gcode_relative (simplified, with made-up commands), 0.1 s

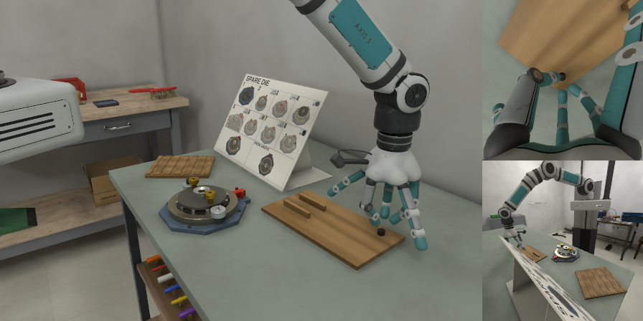R 568 -428 51, 0 0 -100, 88 -48 0, 23, tips 0 -20 147, 113 -37 129, 11 16 147, -11 15 146, -113 -37 129. Base. Camera -108 -552 433, 76 53 -37, 56 -83 -3

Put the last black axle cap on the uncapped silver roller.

G91 G1 X-0.2 Y0.3 Z-7.0 A0.0 B0.0 C0.0 S22.9
